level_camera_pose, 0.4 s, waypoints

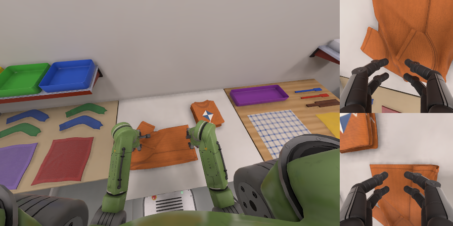R 129 690 297, -4 96 29, 13 29 -95, 34, tips 19 -25 147, 18 25 147, -18 25 147, -18 -25 147. L -191 690 282, -4 96 28, 12 28 -95, 34, tips 18 25 147, 18 -25 147, -18 -25 147, -18 25 147. Base. Head -8 55. Camera 1602, 0 82 57, 100 0 0
R532673324496596529513529405034t500500500i500500500m500500500r500500500 L452673321496596528512528405034t500500500i500500500m500500500r500500500 B500500500 E500500

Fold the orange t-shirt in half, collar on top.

R528683353500600500514500401034 L455683357500600500513500401034
